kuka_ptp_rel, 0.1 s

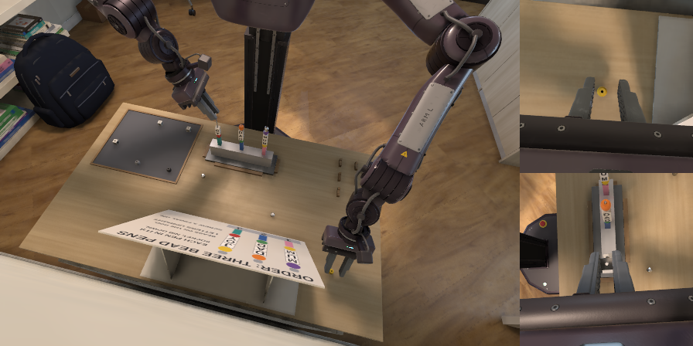R joints 101 56 -120 132 -42 1 -112, 336 -69 263, -2 50 -87, 100 4 0, 13. L joints 73 48 -108 70 -30 -12 -70, 643 345 117, 50 0 -87, 0 -100 0, 28. Torso joints 736. Base. Camera 799 142 786, -50 -7 -86, -22 97 5

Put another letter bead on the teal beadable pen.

R: PTP_REL {A1 -0.24, A2 -0.49, A3 0.10, A4 -0.11, A5 0.16, A6 -0.27, A7 0.28}
R: GRIP(0.4)
